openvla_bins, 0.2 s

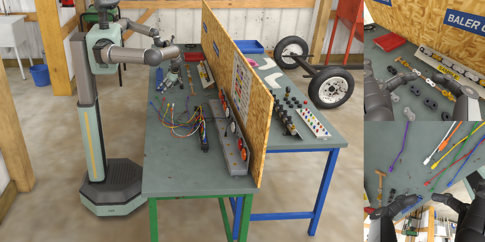R -67 -240 2255, -14 60 79, -79 42 -45, 26, tips 0 -22 129, 23 102 129, 0 21 131, -23 103 129. L -16 -581 2709, 70 15 70, 61 38 -69, 25, tips 0 23 129, 23 -102 129, 0 -20 131, -23 -103 129. Base. Camera 1057, 0 -87 -49

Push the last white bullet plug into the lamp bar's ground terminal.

128 146 140 118 131 154 52 128 128 128 128 128 128 128 128 128 128 128 128 128 128 128 128 128 128 51 128 128 128 128 128 128 128 128 128 128 128 128 128 128 128
